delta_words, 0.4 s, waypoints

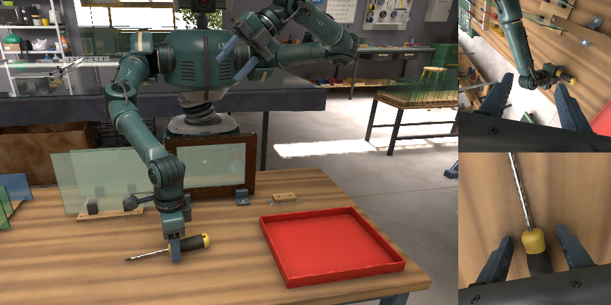R -131 504 555, 1 100 0, -29 0 96, 58. L 2 102 732, -67 71 -22, 67 71 22, 55. Base. Camera 1279, 0 41 91, 100 -1 0

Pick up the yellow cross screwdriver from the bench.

R right 0 tipaway 0 close 54 L right 0 B500500500
